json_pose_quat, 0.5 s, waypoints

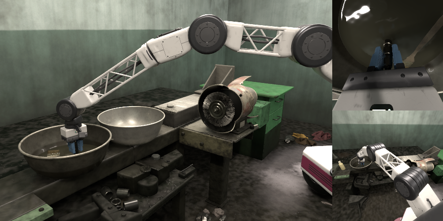R 334 1132 90, 0 0 -100, -65 76 0, 24. Camera -792 846 595, 95 -9 -29, -10 -100 0
{"arm": {"position": [0.334, 1.132, 0.090], "rotation": [0.002, 0.345, -0.938, 0.000], "gripper": 0.024}}

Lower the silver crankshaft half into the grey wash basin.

{"arm": {"position": [0.335, 1.132, 0.085], "rotation": [0.001, 0.345, -0.938, -0.001], "gripper": 0.000}}
